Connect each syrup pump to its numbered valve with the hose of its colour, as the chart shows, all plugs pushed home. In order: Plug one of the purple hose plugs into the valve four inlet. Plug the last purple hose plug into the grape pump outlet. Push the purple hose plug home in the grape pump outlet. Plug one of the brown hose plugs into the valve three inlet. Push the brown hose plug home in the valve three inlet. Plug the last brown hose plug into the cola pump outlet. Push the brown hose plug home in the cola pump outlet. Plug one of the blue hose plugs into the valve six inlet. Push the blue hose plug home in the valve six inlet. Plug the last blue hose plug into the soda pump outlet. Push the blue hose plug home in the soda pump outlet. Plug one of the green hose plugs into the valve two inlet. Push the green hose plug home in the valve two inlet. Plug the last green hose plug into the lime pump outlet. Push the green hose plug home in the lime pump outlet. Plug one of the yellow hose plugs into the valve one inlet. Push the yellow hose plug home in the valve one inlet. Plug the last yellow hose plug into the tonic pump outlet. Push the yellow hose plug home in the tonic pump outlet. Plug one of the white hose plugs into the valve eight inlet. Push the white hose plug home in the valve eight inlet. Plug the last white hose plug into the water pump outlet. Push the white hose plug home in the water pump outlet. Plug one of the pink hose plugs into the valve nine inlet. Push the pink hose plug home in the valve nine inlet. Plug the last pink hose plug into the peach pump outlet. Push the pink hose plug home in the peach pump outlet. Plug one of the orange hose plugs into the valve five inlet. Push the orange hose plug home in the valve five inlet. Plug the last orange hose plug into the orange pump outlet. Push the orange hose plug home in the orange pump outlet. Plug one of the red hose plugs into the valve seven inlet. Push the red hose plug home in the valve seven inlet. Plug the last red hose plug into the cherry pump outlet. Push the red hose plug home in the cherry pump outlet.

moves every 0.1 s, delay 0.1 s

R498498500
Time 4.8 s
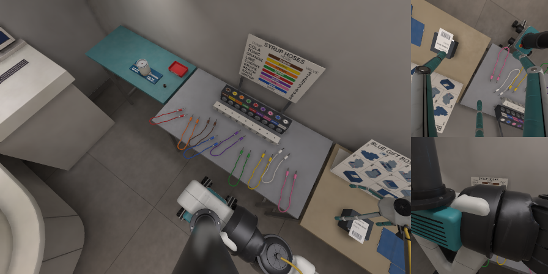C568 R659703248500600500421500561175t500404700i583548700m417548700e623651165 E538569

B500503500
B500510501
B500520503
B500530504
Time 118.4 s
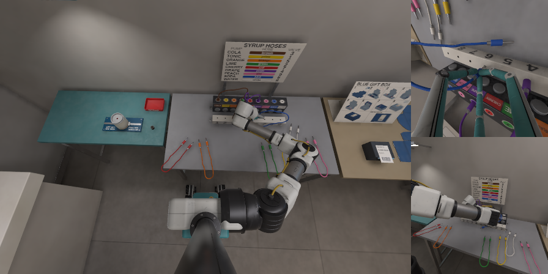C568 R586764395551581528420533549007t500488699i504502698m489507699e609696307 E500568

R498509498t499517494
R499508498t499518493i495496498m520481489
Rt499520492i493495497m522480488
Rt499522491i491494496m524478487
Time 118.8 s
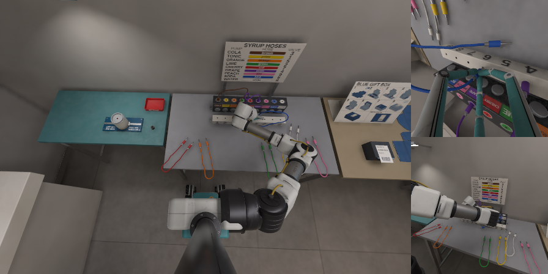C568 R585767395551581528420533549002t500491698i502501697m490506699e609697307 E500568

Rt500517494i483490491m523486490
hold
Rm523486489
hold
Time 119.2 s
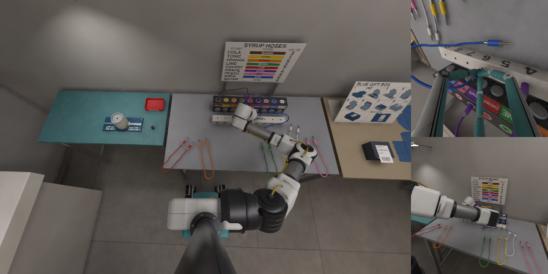C568 R585767395551581528420533549001t500491698i499500697m492507699e609697307 E500568

R500501500
R500500499t500513495i490494494m517487491
R499499499t500501499i504502499m504495497
Rt500489501i517509503m492502500
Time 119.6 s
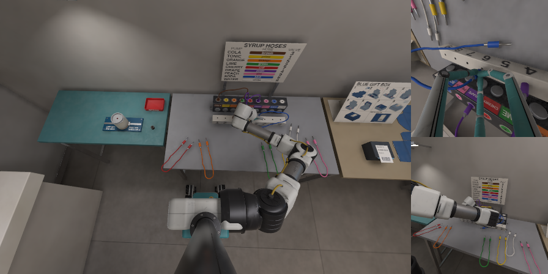C568 R586767395551581528420533549001t500491698i499500696m492507699e609697307 E500568

Rt500487502i520511504m488504501
Rt500487502m487505502
Rt500495501m494503501
Rt500499500m499501500
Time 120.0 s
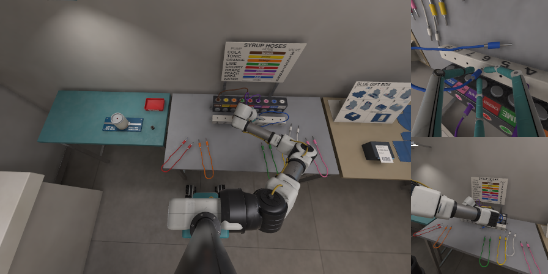C568 R585767394551581528420533549030t500478700i518510699m481511699e609697307 E500568

Rt500501500m501500500
hold
R499498499t500501500
R501497500497500505500
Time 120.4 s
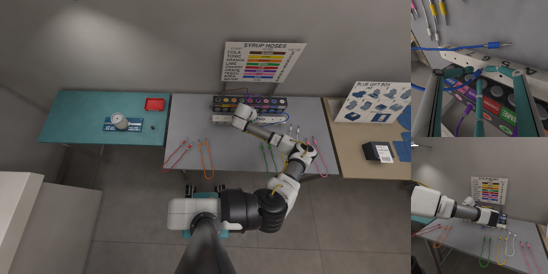C568 R585767394551581528420533549033t500477700i519511700m480511699e609697307 E500568

R505495502494500512500
R508492504491500519500
R509491505489501522500
R508490505489501523500
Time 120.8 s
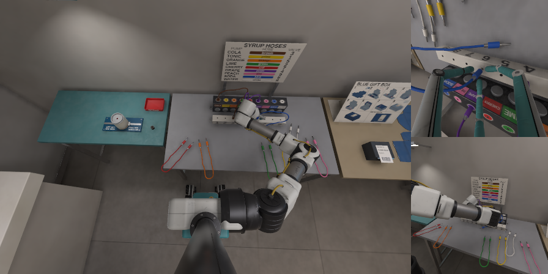C568 R586767395542588523416527548032t500478700i519511700m480511700e611694306 E500568

R508490505489501523500
R505492504492500518500
R503495502495500511500
hold
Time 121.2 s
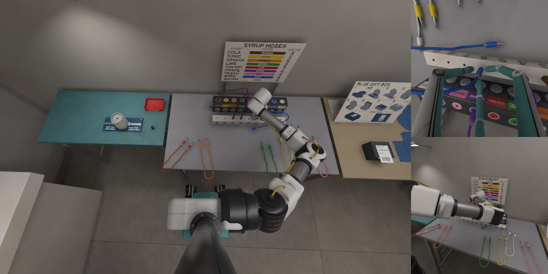C568 R587765396519598511412512546032t500478700i519511700m480511700e614690305 E500568

hold
hold
R499501498t500501500i499499500m501499500
R499504498t500505500i496497500m504497500
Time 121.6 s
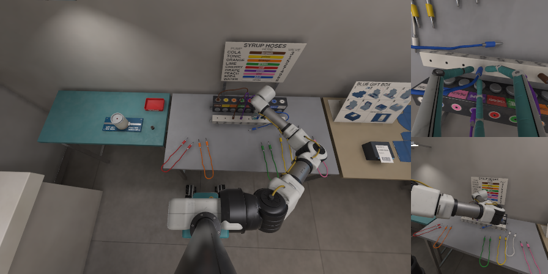C568 R587765396515598510412509546032t500478700i519511700m481511699e614689305 E500568

Rt500505500
Rt500505500i495498500m504498500
Rt500505500i495498500m504498500
Rt500505500i495498500m504498500
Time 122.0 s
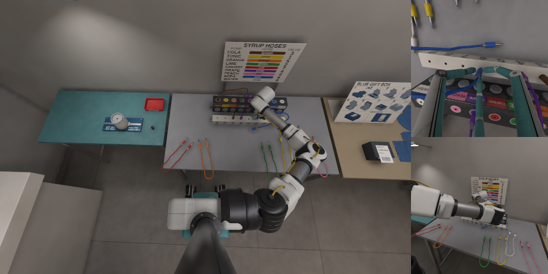C568 R587766396515598509412509546021t500484700i514508700m485508699e614690305 E500568

Rt500505500i496497500m504498500
R498500499t500500499i496497500m504498500
R498503499t500502500i499499500m501499500
R498507499t500514495i485492493m515491493
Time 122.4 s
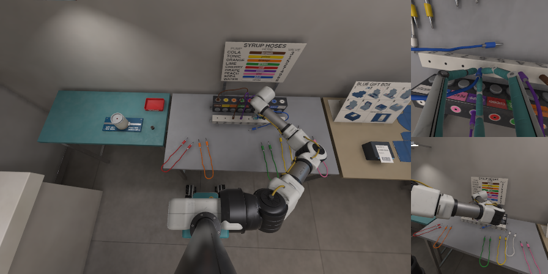C568 R587766396515598510412509546014t500486700i510506700m488507700e614690305 E500568

R499511499t500527489i471484485m529484485
R498513499t500534484i462478477m539478477
R498515498t500532485
R498518499i464479480m539478478
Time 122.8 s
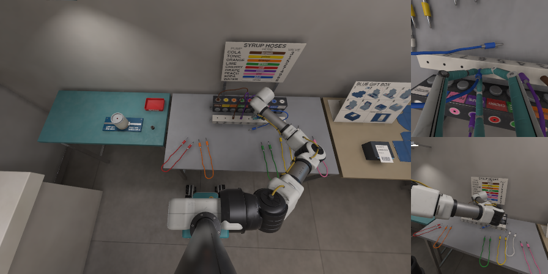C568 R587768397515598510412509546008t500490698i508504698m489506699e614691306 E500568

Ri463479479
hold
hold
hold
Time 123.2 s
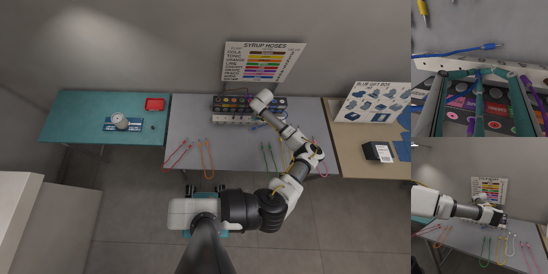C568 R588771397515598510412509546008t500489698i508503697m490506698e614692306 E500568

hold
hold
hold
hold
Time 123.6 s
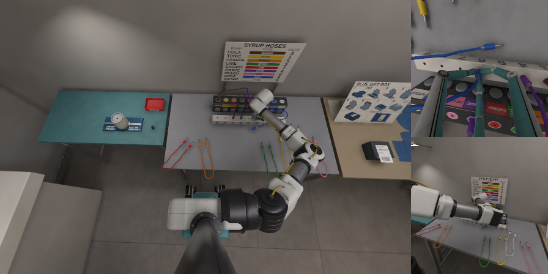C568 R588771397515598510412509546008t500489698i508503697m490506698e614692306 E500568

R498508499
R498509499
hold
hold
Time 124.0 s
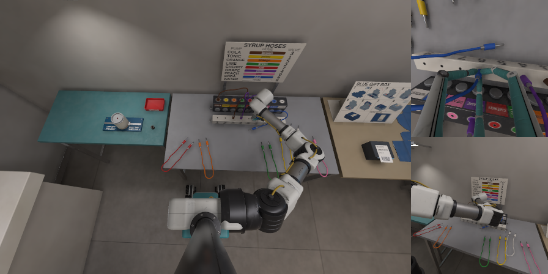C568 R588771397515598510412509546008t500489698i508503697m490506698e614692307 E500568

R499504499t500516494i480489491m520488491
R499500499t500501500i500500501m500500501
R499498499t500499500i501500500m499501500
R499497499t500499500i501501500m499501500
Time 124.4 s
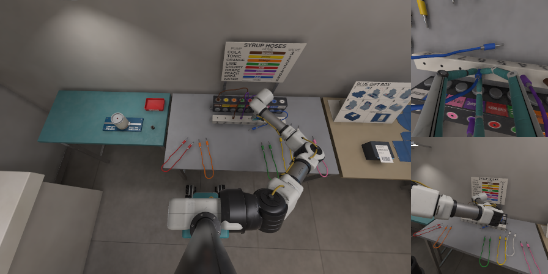C568 R587771397515598510412509546011t500487699i509504698m488506699e614692306 E500568

R499494499t500499499i501501499m499501499
R499490499t500498500i502501500m499501500
R498484498t500491500i509506500m493504500
R496477497t500485501i514509502m488507501e505489501
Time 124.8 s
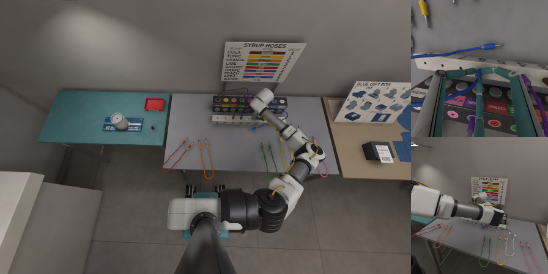C568 R587769396515598509412509546017t500485698i512505698m486507699e613691305 E500568

R494467496t500486501i514509502m488507501
R492458494500500501500m492505500
R490448492501498505500
R489441488502497511500t500499500
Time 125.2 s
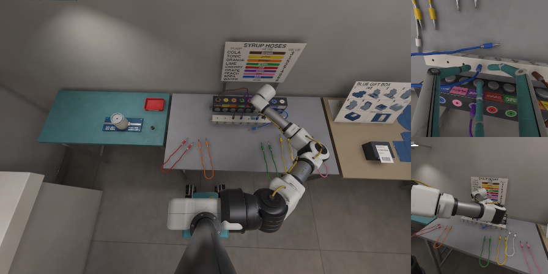C568 R585759395514599510411508546049t500469699i527515700m473515699e615687305 E500568

R492446479505494521500
R497458469507492531500
R508487463509490537500
R518513462510490540500
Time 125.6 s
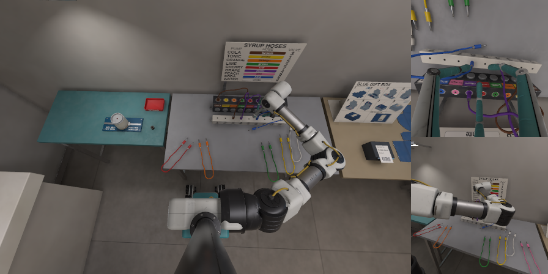C568 R582743387483597517410478538051t500468699i527515700m472516699e629679290 E500568

R524535465511490541500
R526545469512491541500
R524551474512493538500
R520553479512494534500
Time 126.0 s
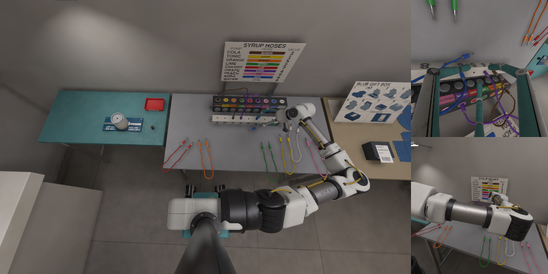C568 R586755377440577522427436523051t500468699i527515700m472516699e636675272 E500568

R511551487510496525500e489534504
R502546492507497517500e485538511
R496536497504499509500e486531512
R494527498
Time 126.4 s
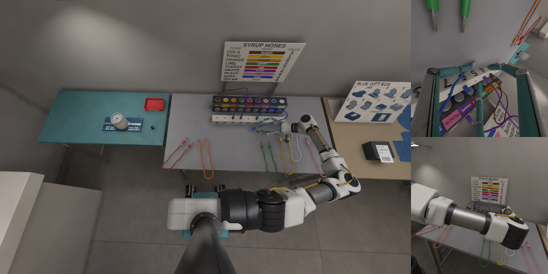C568 R587770374422558525444419514051t500468699i527515700m472516699e632686273 E500568

R496515499
hold
hold
hold
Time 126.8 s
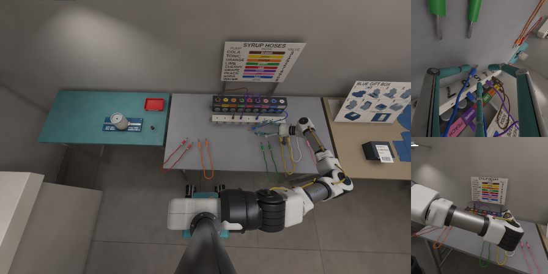C568 R586774374422557526445418513051t500468699i527515700m472516699e631689274 E500568

R498499499
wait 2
R494504504501501495500t500502500i497499500m502499500
R489508509501501491500t500505500i495497500m504498500
R488511513502502491500i495497500
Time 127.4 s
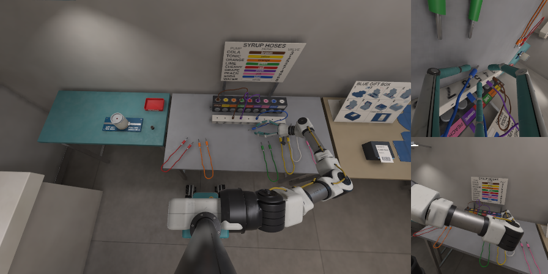C568 R586775375424559526442419513048t500470699i526515700m473515699e631689274 E500568

R491511515502501493500t500505500i495497500m504498500
R496509514501501496500t500505500i495497500m504498500
R499507511t500505500i495497500m504498500
R500504506t500505500i495497500m504498500
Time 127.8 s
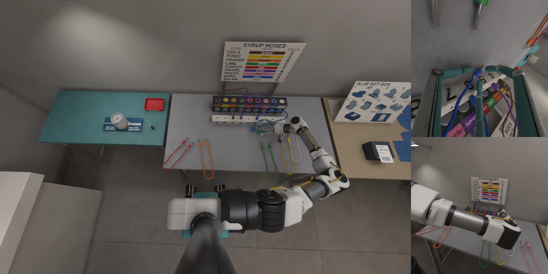C568 R584779380428564528437424513034t500477699i519511700m479513699e630690276 E500568

R500501503t500504500i495497500m504498500
R500500501t500504501i495497500m503498501
Rt500504500i495497499m503498500
R499499500t500505500i495497500m504497500
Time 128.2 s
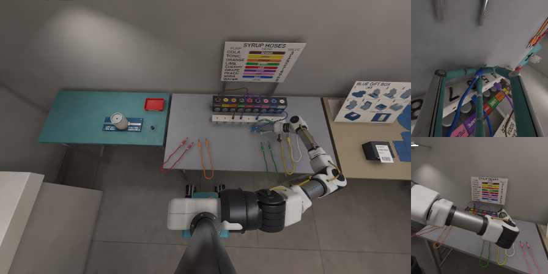C568 R584780381429564528437424513022t500483700i513507700m483510700e628692278 E500568

Rt500506500i495498500m505497500
Rt500505500i496498500
Rt500505500i500501500m500501500
Rt500504498i494497497m507496497
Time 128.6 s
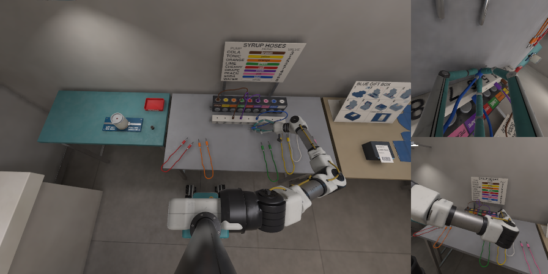C568 R584780381429564528437424513013t500489700i510505700m485508700e628692278 E500568

Rt500508496i486492494m514492494
Rt500512494i480488491m520487491
Rt500513495m520488492
Ri482490492m520489492
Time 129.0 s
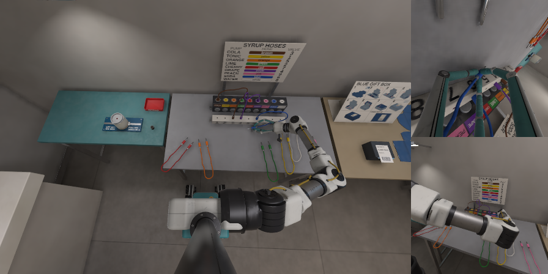C568 R584780381429564528437424513010t500490698i508504699m486507699e628692278 E500568

hold
R498498497
R498495496m520490492
R499489496
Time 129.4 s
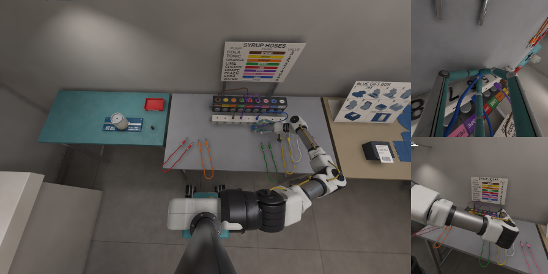C568 R584780381429564528437424513010t500491698i508504699m486507699e628692278 E500568

R501481498
R503470501502499498500
R505460503504498497500
R508449502507496495500i481492492m520489492
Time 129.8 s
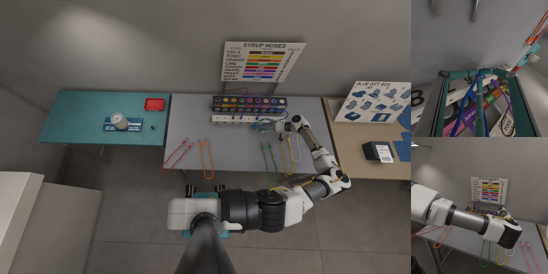C568 R585772381430565529435425511010t500491698i508504699m487508699e631687275 E500568

R512440500509494492500e515466488
R515433498512492490500e517458484
R517429496514490488500e516456480
R518428494516488486500
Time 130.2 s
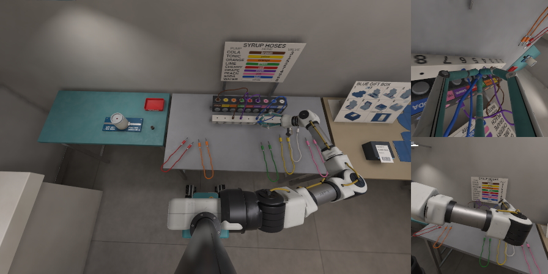C568 R589755382433568531429430499010t500491698i507504699m486508699e635678272 E500568

R518427494516487484500
R518427494517486483500
R518426495517485482500
R519428498517484481500
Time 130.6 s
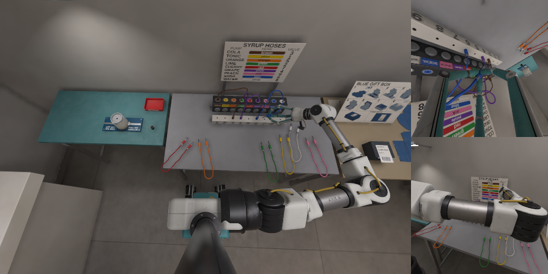C568 R597729380443574536418449473010t500491698i507504699m486508699e640661263 E500568

R519430504517483480500
R520441520516483479500
R521452538515483479500
R521465554514483479500
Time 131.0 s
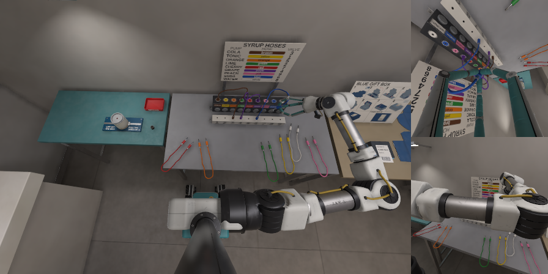C568 R604710384452578540417473452010t500491698i507504699m486508699e641657262 E500568

R521474562513483479500
R520480565512484480500e473523571
R519485565511485480500
R517501560510486481500t500511496i481493492m519489492
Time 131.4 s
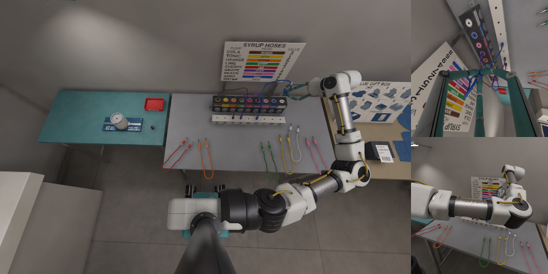C568 R613701407463582543426503432010t500491698i508504699m487508699e631669288 E500568

R513520551509486482500
R508543534508488484500
R504559517507490486500
R501568504505493490500
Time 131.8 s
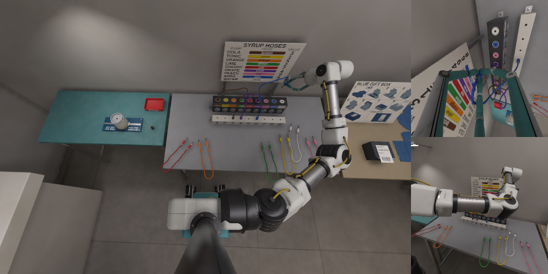C568 R618710420471584545438520424009t500491698i507504699m487508699e626672298 E500568

R500568499503496494500
R499560498
R499552499
R499539498i480494492m519488492
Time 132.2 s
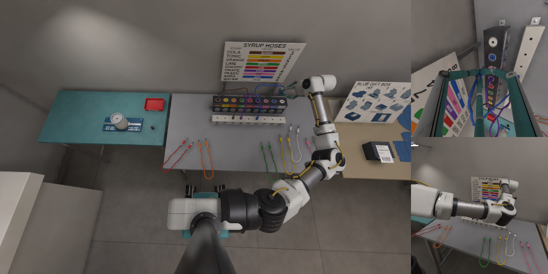C568 R618732421474585547444526422009t500491698i507504699m486508699e625680296 E500568

R499529498
R498516498
R498507499
hold
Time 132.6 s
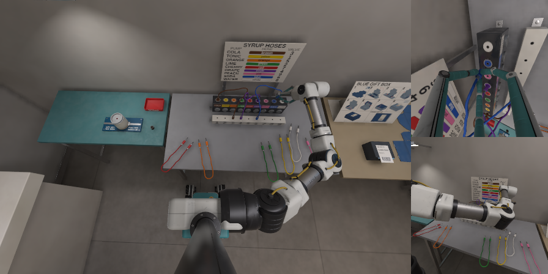C568 R618742421474585547444526422009t500491698i507505699m486508699e623684295 E500568

hold
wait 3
R498498498t499510497i481493492m520489492
R498497498
hold
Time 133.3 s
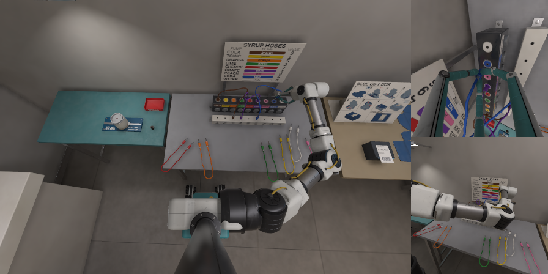C568 R618742421474585547444526422010t500491698i507505699m486508699e623684295 E500568

hold
hold
R497499500497500498500
R496501501494500496500
R495502502492500495500
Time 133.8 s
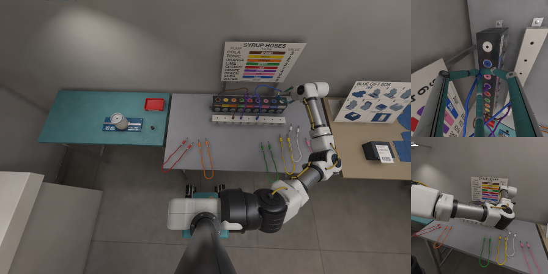C568 R618742421475585546444526422010t500491698i507505699m486508699e623684296 E500568

R495502503491500494500
R496502503491500494500
R496502502491500494500
R497503501
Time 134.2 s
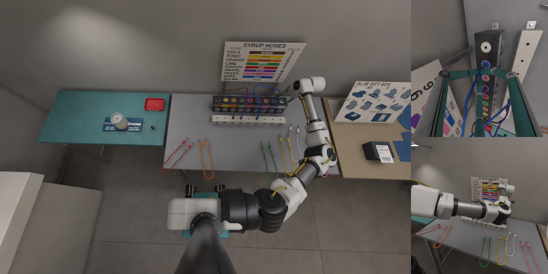C568 R617744422480590538445522419010t500491698i507505699m486508699e619683302 E500568

R497504500
R499505499
R499505498
R499504498t499510497m521490492
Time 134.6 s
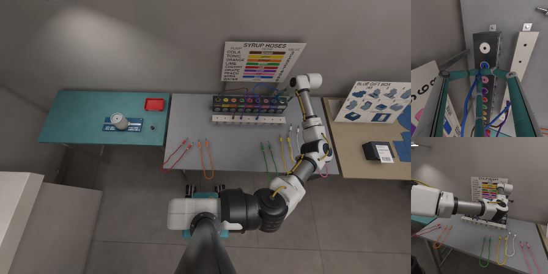C568 R617745422483593533446519418010t500491698i507505699m486508699e616683306 E500568

hold
hold
hold
R498502498t499512496i478491490m526486489
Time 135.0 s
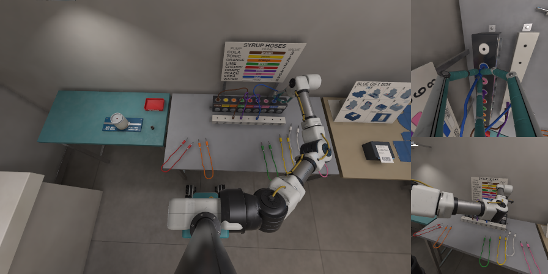C568 R617747422483593533446519418010t500491698i507505699m486508699e616683306 E500568

R499505498t499514495i475490489m528485488
R499508497t499514494i475490488m528485487
R499509498t499514494m526486488
Rt499514495
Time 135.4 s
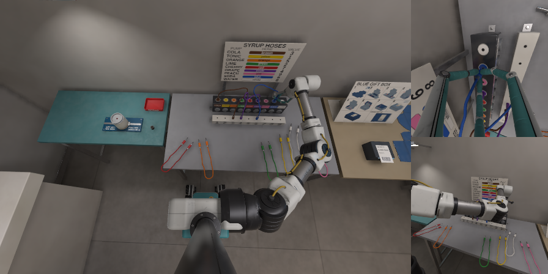C568 R618749422483593533446520418009t500491698i506504698m486508699e616684306 E500568

hold
hold
R498501498
hold
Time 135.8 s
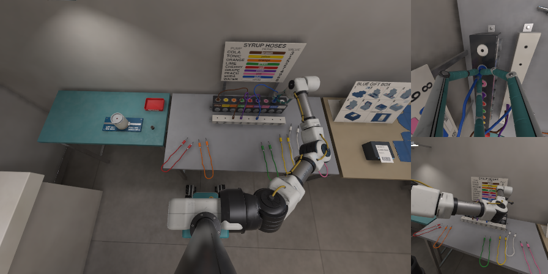C568 R618750422483593533446519418009t500491698i506504698m486507699e616684306 E500568

hold
R498500498t499507498i488495495m514493495
R498499499499500500500t500499500i500500501m500500501
R497498500495500498500i501501500m499500500
R495498502490500495500t500499500i501501500m499501500
